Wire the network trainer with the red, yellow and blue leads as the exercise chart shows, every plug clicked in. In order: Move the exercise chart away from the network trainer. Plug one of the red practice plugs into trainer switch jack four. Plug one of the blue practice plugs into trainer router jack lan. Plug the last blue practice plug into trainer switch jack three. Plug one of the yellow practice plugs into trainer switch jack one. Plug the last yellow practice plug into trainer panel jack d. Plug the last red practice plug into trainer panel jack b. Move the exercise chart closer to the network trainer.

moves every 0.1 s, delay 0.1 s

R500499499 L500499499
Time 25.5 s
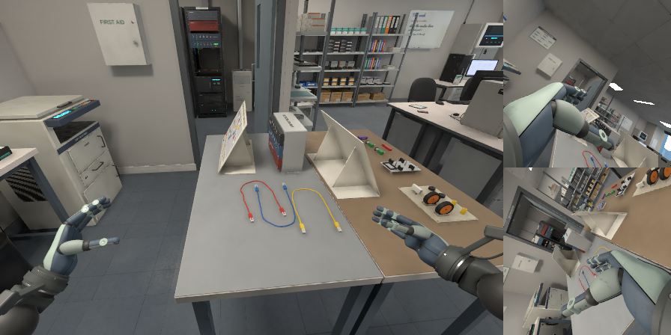C530 R571581336417484553543542580081t513490603i518589604m503590605r489590602e618607230 L426576331585483550553539425081t513510603i518411604m503411605r489410602e375564241

R500496499 L500496499
R500490499e500490501 L500490499e500491500
R500482499e500482500 L500483498e500482502
R500479498e499478499 L500478498e500477503
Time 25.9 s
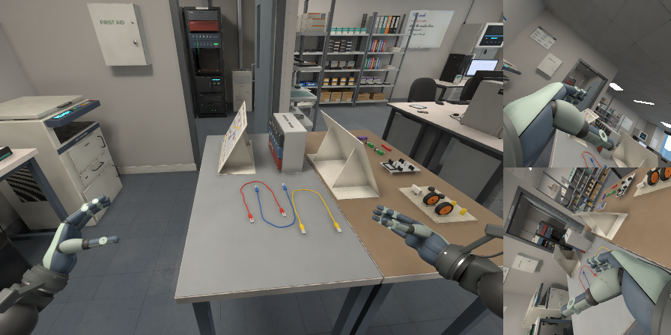C530 R571581336417484553542542580081t513490603i518589604m503590605r489590602e618608230 L426575331585483550553539425081t513510603i518411604m503411605r489410602e375566241

R500483498e500482499 L500483498e500482502
R500489499e500489500 L500489499e501490500
hold
hold
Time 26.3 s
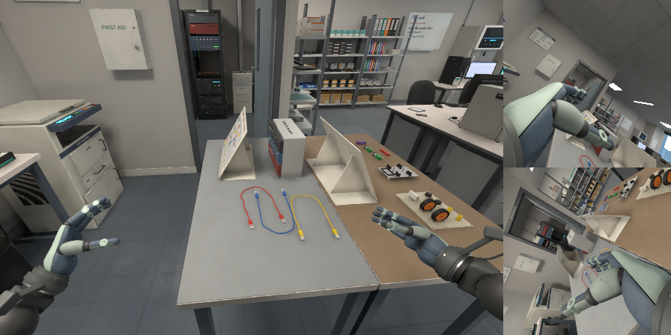C530 R571582336417484553543542580081t513490603i518589604m503590605r489590602e618607230 L426576331585483550553539425081t513510603i518411604m503411605r489410602e375565241

hold
R500499498
hold
B501503498
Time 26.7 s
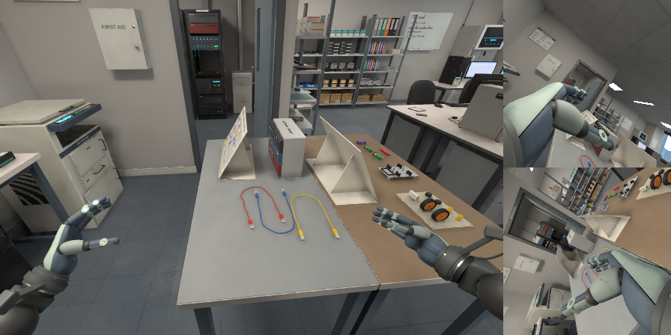C530 R571582336417484553543542580081t513490603i518589604m503590605r489590602e618607230 L426576331585483550553539425081t513510603i518411604m503411605r489410602e375565241

B504509494
L499500499 B507518489
B511526484
B515534479
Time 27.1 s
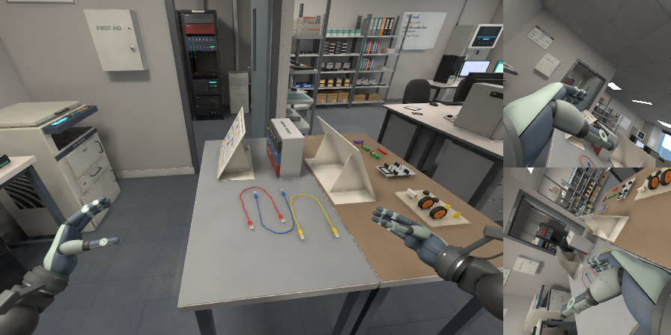C530 R571582337417484553542542580081t513490603i518589604m503590605r489590602e618607231 L426576332585483550553540425081t513510603i518411604m503411605r489410602e374565240

B519542474
B521548470
B524554466
B526559463
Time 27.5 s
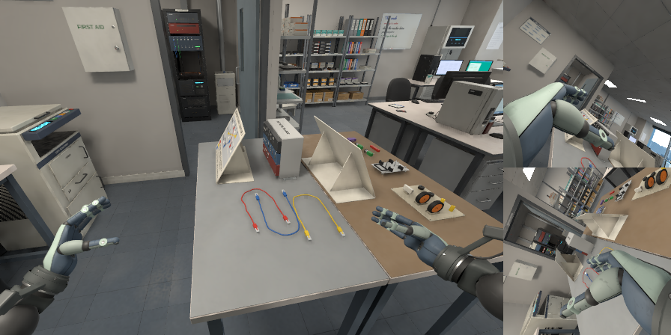C530 R571582336417484553542542580081t513490603i518589604m503590605r489590602e620607231 L426576332585483550553539425081t513510603i518411604m503411605r489410602e377565239

B528562461
B529565459
B530566458
B530567458
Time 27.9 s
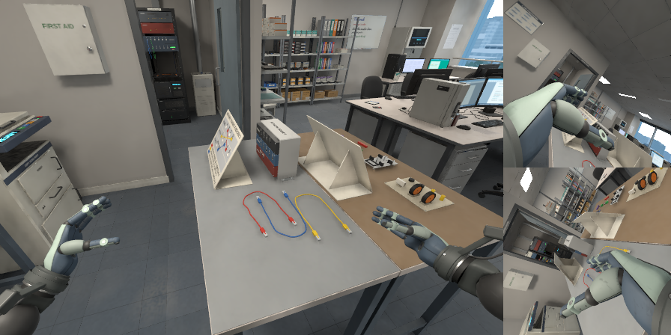C530 R571582336417484553543542580081t513490603i518589604m503590605r489590602e621607231 L426576332585483550553539425081t513510603i518411604m503411605r489410602e378565239

B530567458
B529564459
B528561461
B526557464
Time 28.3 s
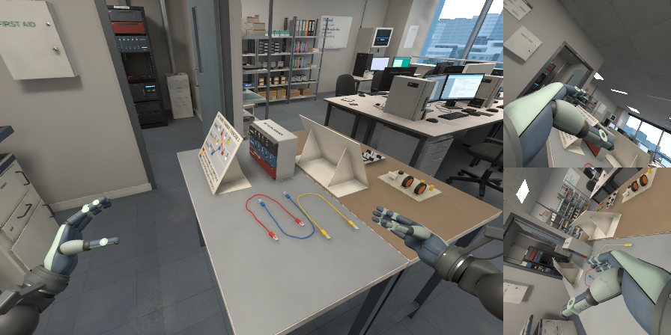C530 R571581336417484553543542580081t513490603i518589604m503590605r489590602e622607231 L427576332585483550553539425081t513510603i518411604m503411605r489410602e378565239

B523552468
B520546472
B516538476
B513531480
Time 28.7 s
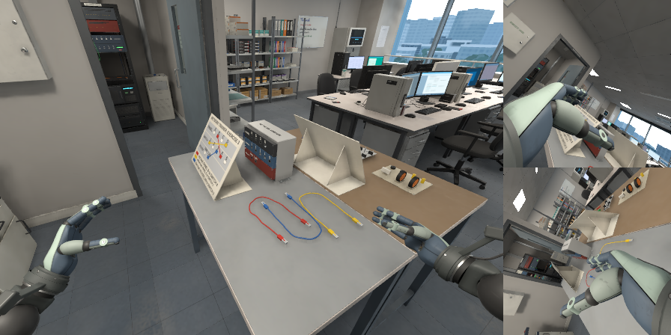C530 R572581336417484553543542580081t513490603i518589604m503590605r489590602e621607230 L427576331585483550553539425081t513510603i518411604m503411605r489410602e378565239

B510523485
B506515491
B503507496
B502503498
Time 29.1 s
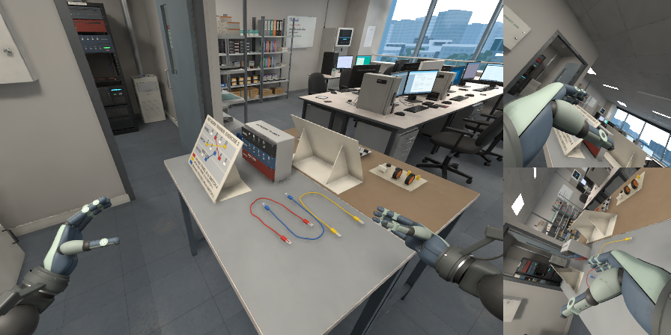C530 R572581336417484553543542580081t513490603i518589604m503590605r489590602e619607229 L427576331585483550553539425081t513510603i518411604m503411605r489410602e376565240

B504504496
B508509493
B512514491
B515518488
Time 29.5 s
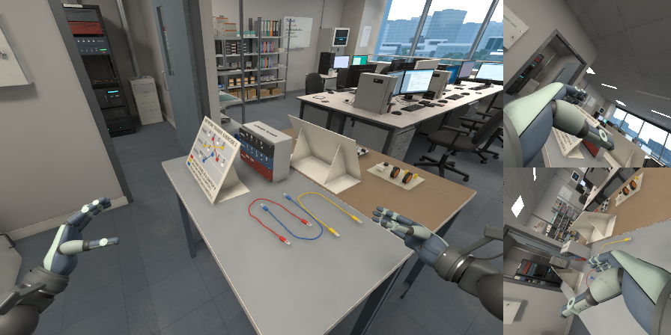C530 R571582337417484553542542580081t513490603i518589604m503590605r489590602e617607231 L426575332585483550553540425081t513510603i518411604m503411605r489410602e374565241

B518521485
B521525482
B524528480
B528532478
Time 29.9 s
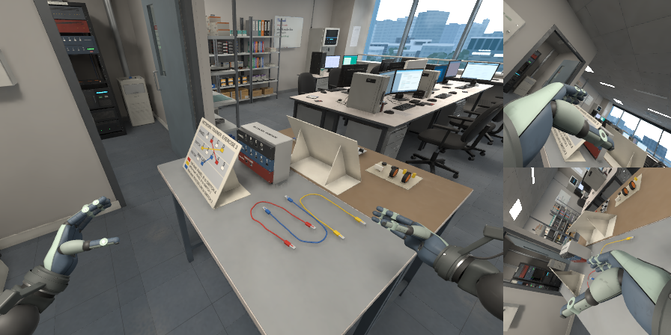C530 R571582336417484553542542580081t513490603i518589604m503590605r489590602e619607230 L426576332585483550553539425081t513510603i518411604m503411605r489410602e376565240

B531535475
B534538473
B536540471
B539543469
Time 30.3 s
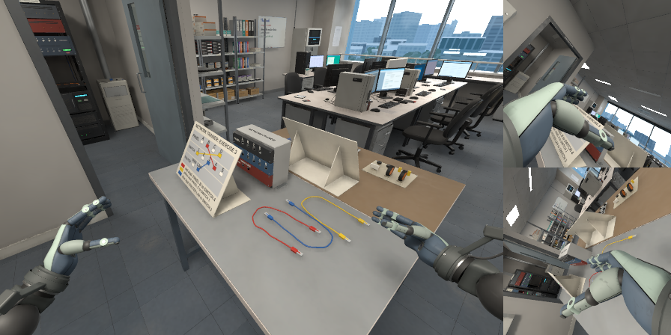C530 R571582337417484553543542580081t513490603i518589604m503590605r489590602e620607230 L426576332585483550553539425081t513510603i518411604m503411605r489410602e377565239

B541546467
B543548465
B545550464
B546552463
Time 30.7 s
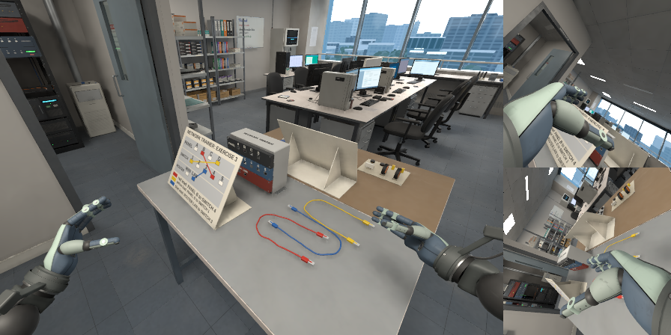C530 R571582337417484553543542580081t513490603i518589604m503590605r489590602e620607230 L426576332585483550553539425081t513510603i518411604m503411605r489410602e377565238

B549554461
B550555460
B550555460
B551557459
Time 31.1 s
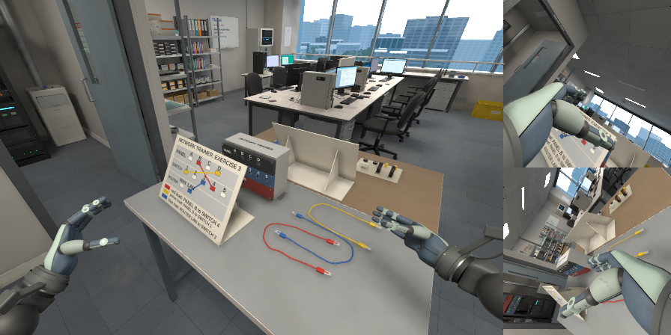C530 R571582336417484553543542580081t513490603i518589604m503590605r489590602e621607230 L426576332585483550553539425081t513510603i518411604m503411605r489410602e378565238

B552557459
B553558458
B553559457
B552558458
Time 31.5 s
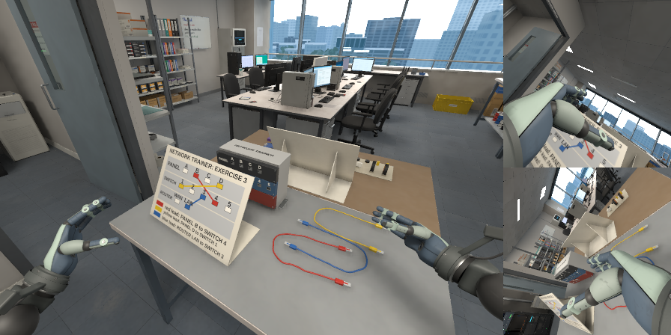C530 R571582337417484553543542580081t513490603i518589604m503590605r489590602e621607230 L426576332585483550553539425081t513510603i518411604m503411605r489410602e378565238

B552557459
B552557459
B551555460
B550555460
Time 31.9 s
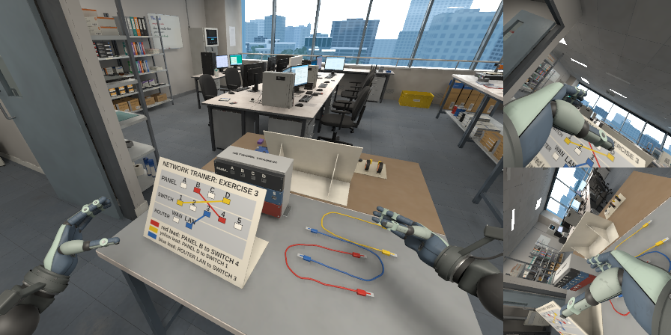C530 R571581336417484553543542580081t513490603i518589604m503590605r489590602e621607230 L427576331585483550553539425081t513510603i518411604m503411605r489410602e378565237

B548553462
B547553462
B545550464
B542547466
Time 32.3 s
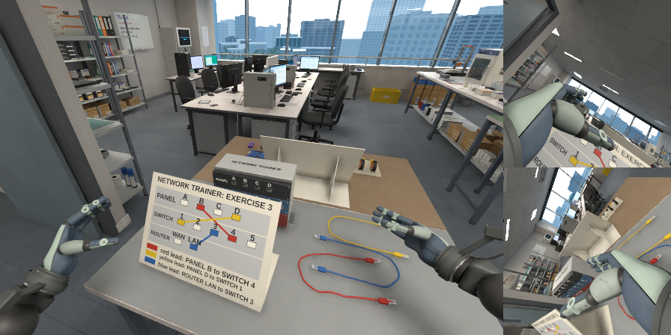C530 R571581336417484553543542580081t513490603i518589604m503590605r489590602e621607230 L427576331585483550553539425081t513510603i518411604m503411605r489410602e378565238

B541546467
B538543469
B536541471
B533537473
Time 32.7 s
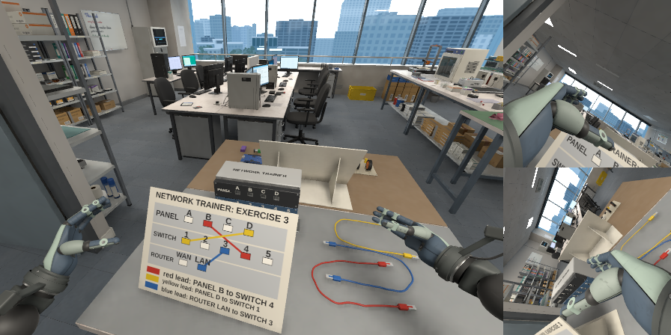C530 R571581336417484553543542580081t513490603i518589604m503590605r489590602e620607230 L427576331585483550553539425081t513510603i518411604m503411605r489410602e377565238

B530534476
B527531478
B524528480
B521524482
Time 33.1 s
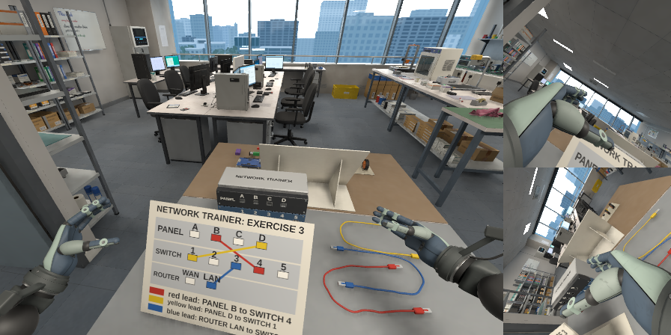C530 R571581336417484553543542580081t513490603i518589604m503590605r489590602e620607229 L427576331585483550553539425081t513510603i518411604m503411605r489410602e377565239

B518521485
B515517488
B511513491
B508509494
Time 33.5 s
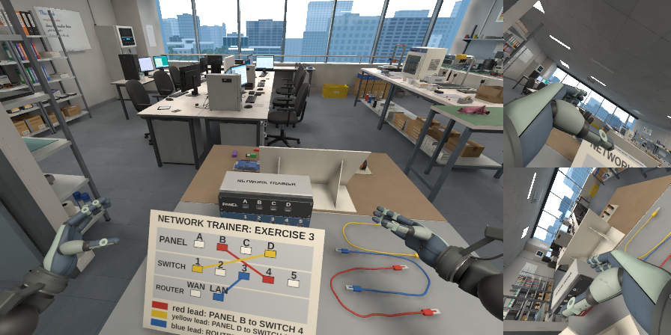C530 R571581336417484553543542580081t513490603i518589604m503590605r489590602e619607229 L427576331585483550553539425081t513510603i518411604m503411605r489410602e376565240

B504505497
hold
hold
L507499500496502502500t500499500i500501500m500501500r500502500
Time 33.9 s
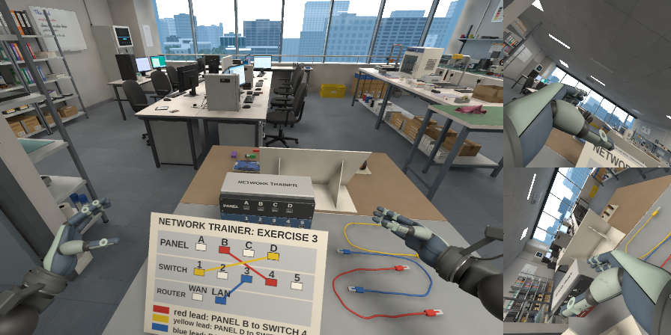C530 R571581336417484553543542580081t513490603i518589604m503590605r489590602e618607230 L427576331585483550553539425081t513510603i518411604m503411605r489410602e375565241

L513499504492505505500t500496501i500504501m500505500r500505500
L518499506489508507500t500492501i500508501m500508500r500508500
L520499507487509508500t500490501i500510501m500510500r500510500
L521499507486509508500t500489500i500511500m500511500r500510500
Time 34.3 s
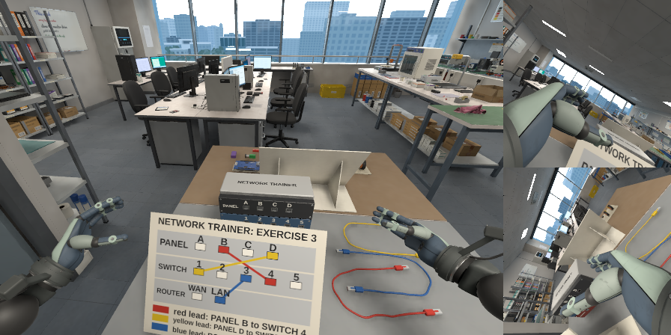C530 R571582336417484553543542580081t513490603i518589604m503590605r489590602e618607230 L432576333589495544543533416075t513505604i518418605m503417605r489416602e376560240

L522499506486509509500t500489500i500510500m500511500r500511500
L522499506486509509500i500505500r500507500
L521499507486509509500t500490500i500505500r500506500
L521498508486509509500t500499500i500501500m500501500r500501500
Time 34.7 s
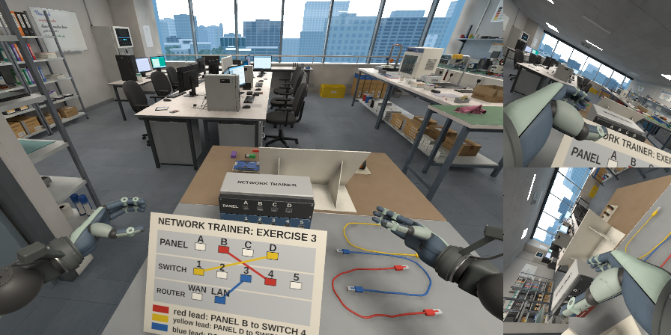C530 R571582336417484553543542580081t513490603i518589604m503590605r489590602e618607230 L442576336594514531528520406052t513493605i518428606m503428605r490428602e380548241

L521498508486509510500t500498500i500503500m500503500r500503500
L521498508487509511500t500491499i500505500m500504500
L520498507488508511500t501477496i500512499m500507499
L520498507488508512500t500501500i500501500m500501500
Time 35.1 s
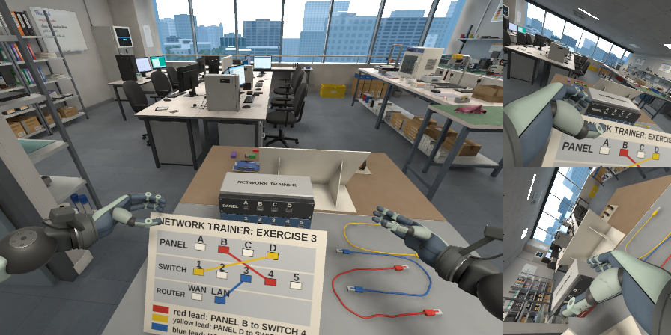C530 R571582336417484553543542580081t513490603i518589604m503590605r489590602e618607230 L451577339594532514514504401041t513485604i518433606m503432605r490431602e389535246

L520497508488509512500
L521498508489509512500
L522499508489509512500
L522500508489509512500
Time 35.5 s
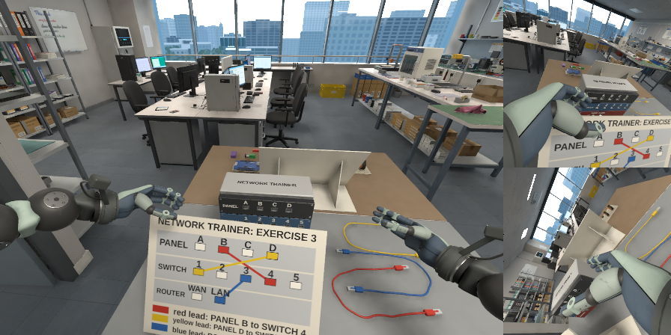C530 R571582336417484553543542580081t513490603i518589604m503590605r489590602e618607230 L459577342587549496502489401043t513488604i518433606m503432605r490431602e400527253

L523501509489509512500
L524502509490509513500
L526502509491509514500
L528503509491509514500
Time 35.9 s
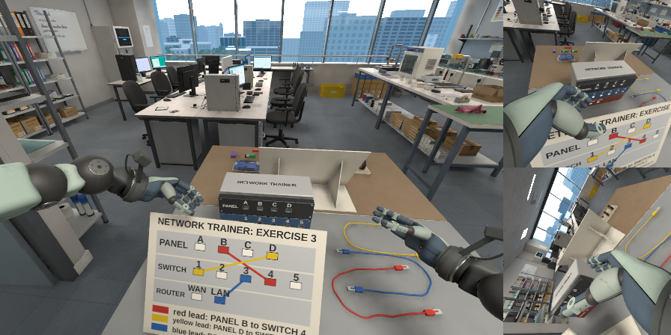C530 R571582336417484553543542580081t513490603i518589604m503590605r489590602e618607230 L469578345575562477492473404044t513489604i518433606m503432605r490431602e413524263

L529504509491509514500
L529505509492509514500
L528506509492509514500
L525507507492508513500
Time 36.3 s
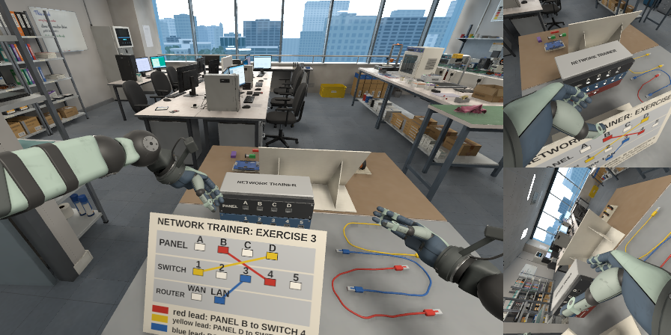C530 R571582336417484553543542580081t513490603i518589604m503590605r489590602e617607230 L481580349557572460487459410044t513489604i518433606m503432605r490431602e428525273

L522509503493507512500
L513513497496504507500
L505515492
L499510492
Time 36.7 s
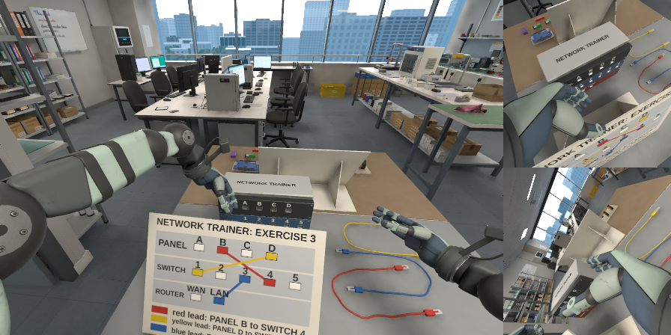C530 R571582336417484553542542580081t513490603i518589604m503590605r489590602e617607229 L488585349543575449486450415044t513489604i518433606m503432605r490431602e441531280

hold
hold
hold
L501501491
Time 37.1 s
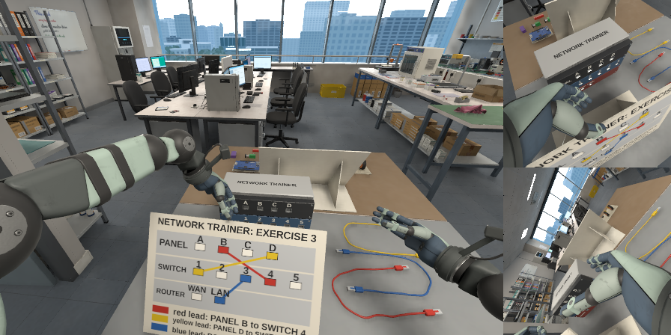C530 R571581336417484553543542580081t513490603i518589604m503590605r489590602e617607230 L488587348543575449486450415044t513489604i518433606m503432605r490431602e441530280

L501501483t500498500i500502500m500502500r500502500
L500503481t500495500i500505500m500505500r500505500
L499506483501500501500m500505500r500505500
L499510487t500496500i500502500m500501500
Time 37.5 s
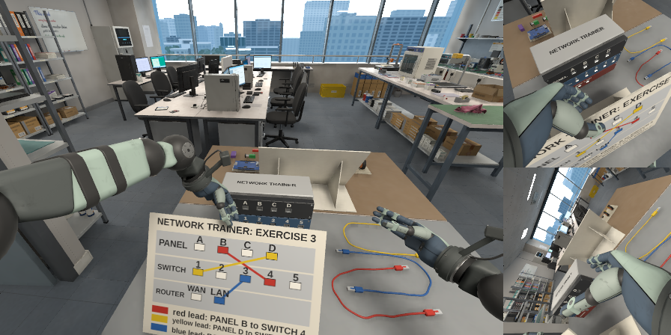C530 R571581336417484553542542580081t513490603i518589604m503590605r489590602e617607230 L489588343543575449486450414039t513486605i518436606m503435605r490435602e440526277

L499512490t501487498i500507499m500503499
L498508495t499500500i500501500m500501500r500501500
Lt500502500
hold
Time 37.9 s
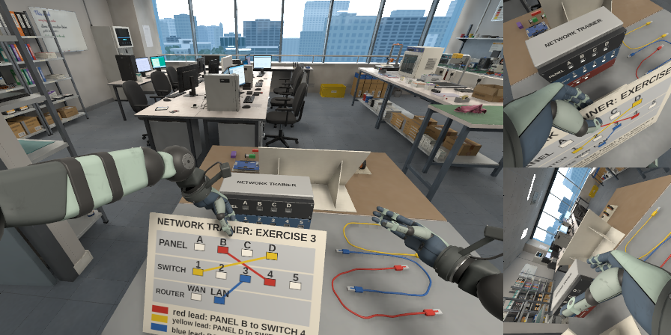C530 R571582336417484553542542580081t513490603i518589604m503590605r489590602e617607230 L488592340542576450487450414029t513480604i518440605m503438605r490437602e440524274

Lt500499500i500502500m500501500r500502500
Lt500496500i500506500m500505500r500505500
Lr500505500
Lt500496500i500506500m500505500r500505500
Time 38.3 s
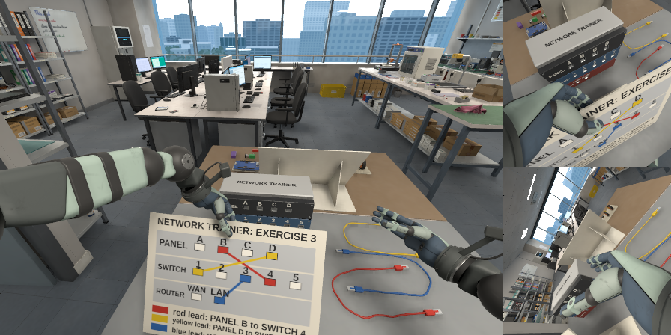C530 R571582336417484553543542580081t513490603i518589604m503590605r489590602e617607230 L488592340542576450487450414027t513481604i518442606m503440605r490440602e440524275

Lt500496500i500506500m500505500r500505500
Li500506500m500505500r500505500
Lt500496500i500506500m500505500r500505500
Lt500496500i500506500m500505500r500505500
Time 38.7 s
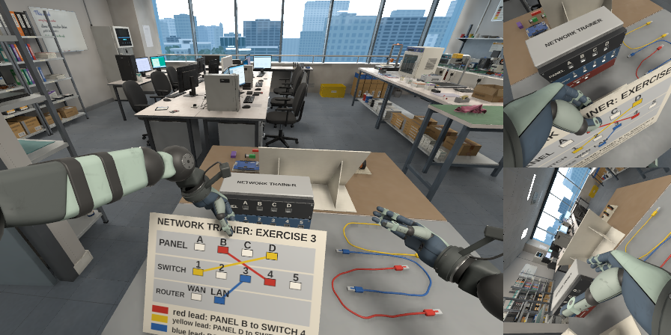C530 R571582336417484553543542580081t513490603i518589604m503590605r489590602e617607230 L488592340542576450487450414017t513477604i518449606m503446605r490446602e440524275

Lt500496500i500506500m500505500r500505500
Lt500496500i500507500m500505500r500505500
Lt500496500m500505500r500505500
Lt500496500i500502499m500505500r500505500
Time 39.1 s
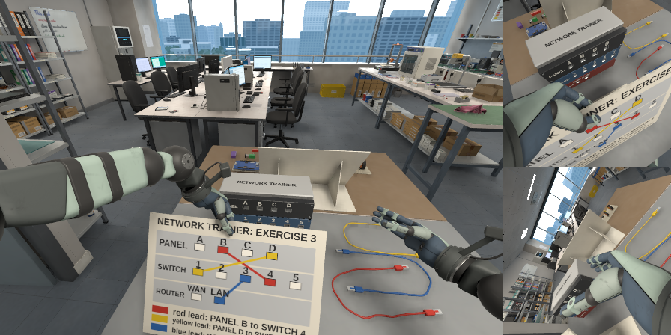C530 R571582336417484553543542580081t513490603i518589604m503590605r489590602e617607230 L488592340542576450487450414006t513472604i518455606m503452605r490452602e440524275

Lt500496500m500505500r500505500
Lt499495500
Lt500495499i500504499m500501499
Lt502484493i499511496m500504497r500503498
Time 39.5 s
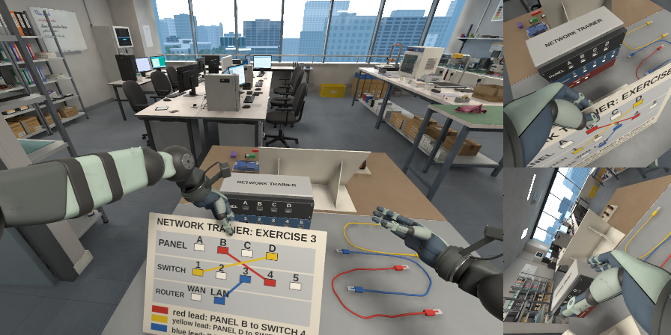C530 R571582336417484553543542580081t513490603i518589604m503590605r489590602e617607229 L488592340542576450487450414001t513469605i518456605m503456606r489456603e440524275

Lt503474487i498516493m501508495r501505497
Lt504472485i498517491m501509495r501506497
L499498498t504472485i498518491r501505498
L500492498500503500500
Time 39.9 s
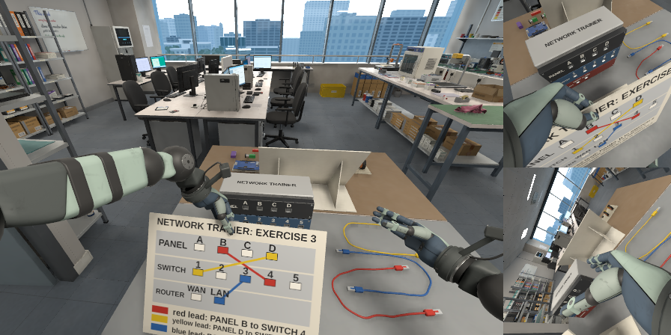C530 R571582336417484553543542580081t513490603i518589604m503590605r489590602e617607229 L488592340542576450487450414000t513467604i518458605m504457605r489457602e440524274

L500485498500506500500
L499478498500510500500
L497475497500510500500
L493478492499504500500
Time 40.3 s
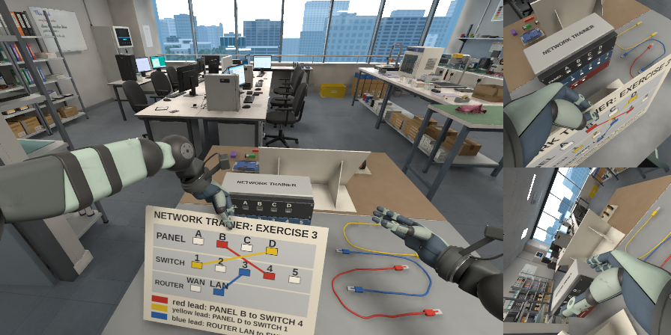C530 R571582336417484553543542580081t513490603i518589604m503590605r489590602e617607229 L488586339537576446478450416000t513467604i517458605m505457605r489458602e440524275

L490483486500496500500
L486490480500489500500
L484494477500485500500
L482496475499483500500
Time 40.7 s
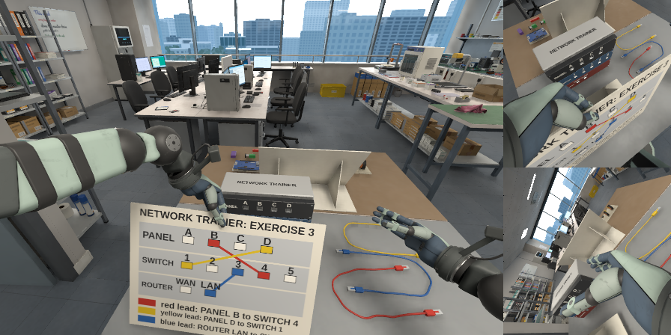C530 R571582336417484553542542580081t513490603i518589604m503590605r489590602e617607229 L484581334541575449485450415000t513468604i517458605m505457605r489458602e437519268

L482497476499483500500
L481497477500483500500
L480497478500484500500
L478497479500484500500
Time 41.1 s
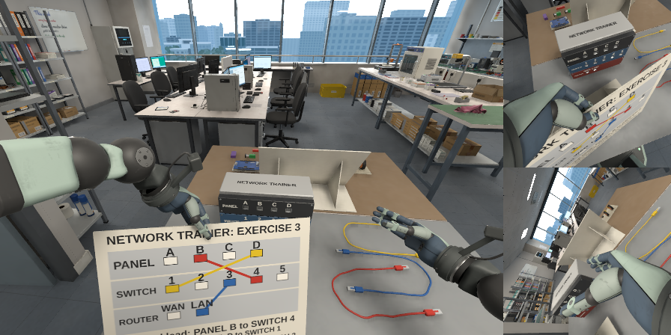C530 R571582336417484553542542580081t513490603i518589604m503590605r489590602e617607230 L477580325553575460506450413000t513468604i517458605m505457605r490458602e433511255

L476497482500483500500
L472496483500483500500
L468496485499483500500e475500475
L462496487499484500500e454510480
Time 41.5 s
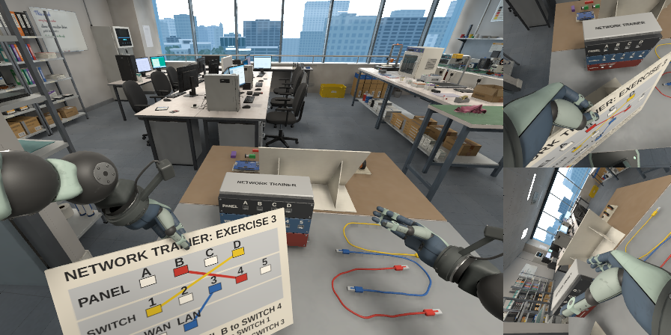C530 R571582336417484553542542580081t513490603i518589604m503590605r489590602e617607230 L467579319561575474527450417000t513468604i517458605m505457605r490458602e429507243

L458496490499484500500e446518485
L454496493500483501500e453520487
L455497497500483501500e465518490
L459498501499484501500e477513494
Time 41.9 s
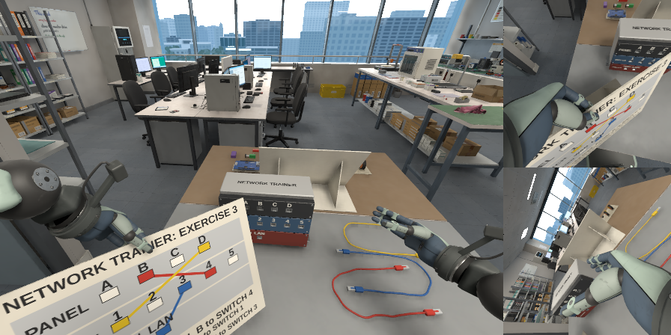C530 R571581336417484553543542580081t513490603i518589604m503590605r489590602e618607230 L450577316565575490546450426000t513468604i517458605m505457605r490458602e410513235

L464498505499484500500e485509498
L469499509500484500500e490507502
L473500511500483501500e492507506
L477502513500483501500e494507510
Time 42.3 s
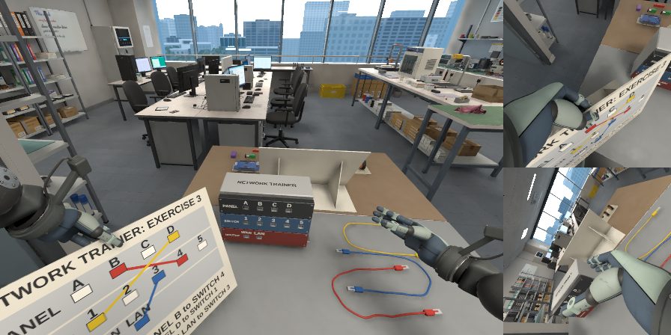C530 R571582336417484553542542580081t513490603i518589604m503590605r489590602e618607230 L435578320566575505562450439000t513468604i517458605m505457605r490458602e401518234

L480502515500483500500e497506513
L482503517500483500500e501503515
L484503518500483500500
L485503519500483500500
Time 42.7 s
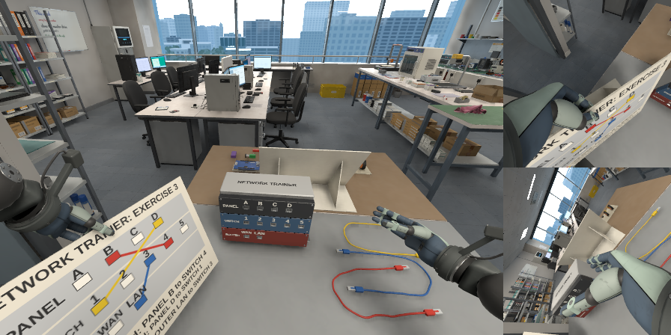C530 R571581336417484553543542580081t513490603i518589604m503590605r489590602e618607230 L427579328562575521575450456000t513468604i517458605m505457605r490458602e400521239

L486504518500484500500
L488508515500486500500
L490512511500489500500
L493517506
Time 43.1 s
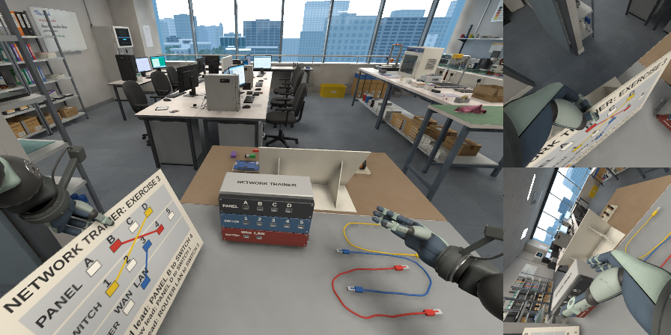C530 R571582336417484553543542580081t513490603i518589604m503590605r489590602e618607230 L422582336557575533582450473000t513468604i517458605m505457605r490458602e403520245

L495519502
L494518499i499518491m499507497
L493514499
L492509499
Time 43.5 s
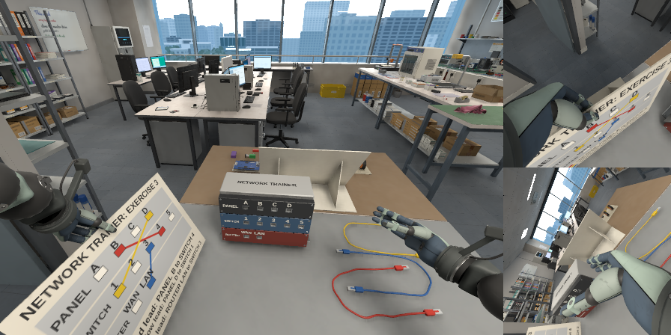C530 R571582336417484553543542580081t513490603i518589604m503590605r489590602e618607230 L419589337555575535583450476000t513468604i517458605m503457605r489458602e402523249

L494507499m501505497
L497505498
hold
hold
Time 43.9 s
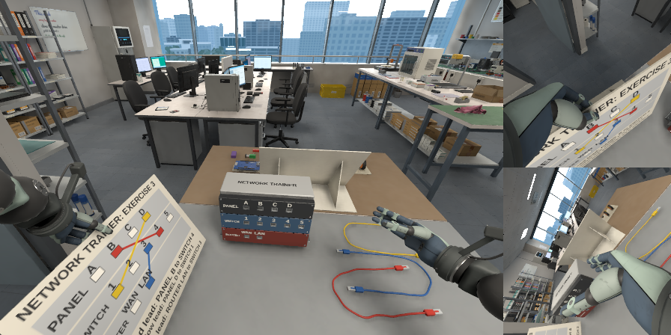C530 R571582336417484553543542580081t513490603i518589604m503590605r489590602e618607230 L417591338555575536583450476000t514467604i518458605m503457605r489458602e400524249

hold
Lt501485494i499509496m500503499r500502499
L501502498t499500500i500501500m500501500r500501500
L501501497t500501500i500499500m500499500r500499500
L500500497
L500499497500500500500t500500499i500497500m500499499r500498500
L498496496i500498500m500498500r500498500
